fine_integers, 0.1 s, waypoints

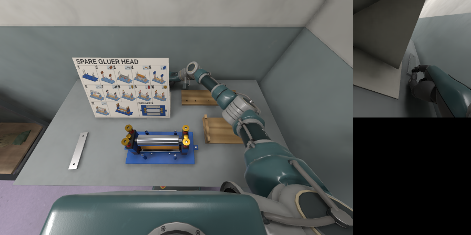R 665 64 -6, 8 31 -95, 22 92 32, 0, tips 32 78 95, 29 112 121, 5 40 64, -10 38 59, -22 37 55. Base. Head 0 60. Camera 121 -2 554, 50 0 -86, 0 -100 0
66500,6418,-587,3608,30371,5032,0,3245,7827,9470,2883,11163,12077,523,4037,6414,-1006,3790,5872,-2223,3734,5475,0,0,0,-13,10403

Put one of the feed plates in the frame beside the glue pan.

66507,3314,-609,3975,30353,5051,0,3335,7766,9474,2839,10823,12204,520,3999,6436,-1008,3789,5879,-2253,3738,5515,-8,-2,-2,-154,10362
